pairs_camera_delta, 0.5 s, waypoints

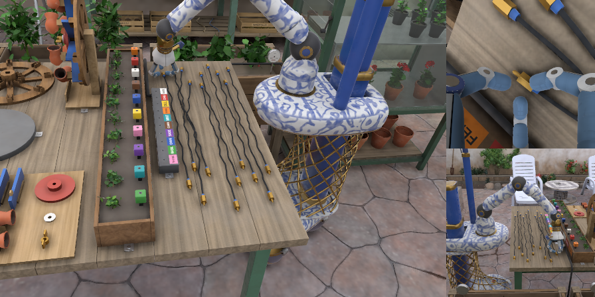R -256 -318 1608, -20 45 87, 24 88 -40, 25, tips 0 -21 133, 18 10 132, -18 10 132. Base. Camera 805, 9 -77 -63

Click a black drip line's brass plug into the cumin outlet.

position x=+4 y=+4 z=-16 rotation rx=+11.0 ry=-4.2 rz=+1.4 grip=+1 thumb thumb_x=+0 thumb_y=+0 thumb_z=+0 index index_x=+0 index_y=+0 index_z=+0 middle middle_x=+0 middle_y=+0 middle_z=+0 | base forward=+0 left=+0 turn_left=+0.0
